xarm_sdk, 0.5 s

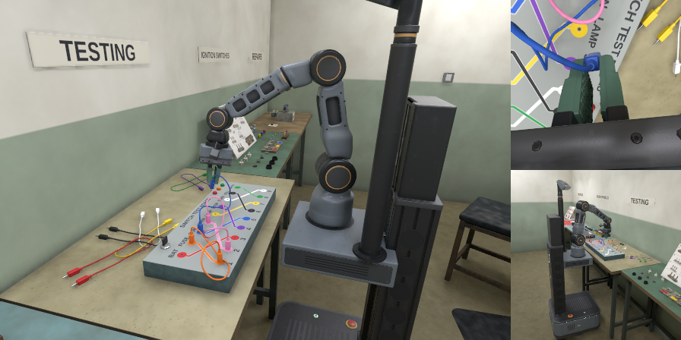R 424 123 172, 9 18 -98, 85 50 17, 11. Base. Camera 35 958 532, 27 -90 -34, -96 -29 2
arm.set_servo_cartesian([423.7, 123.1, 171.6, 170.4, -6.3, 121.5])
arm.set_gripper_position(99)
base.move(0.0, 0.0, 0.0)

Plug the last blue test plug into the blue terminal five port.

arm.set_servo_cartesian([337.8, 110.7, 136.8, 177.0, -24.7, 111.1])
arm.set_gripper_position(0)
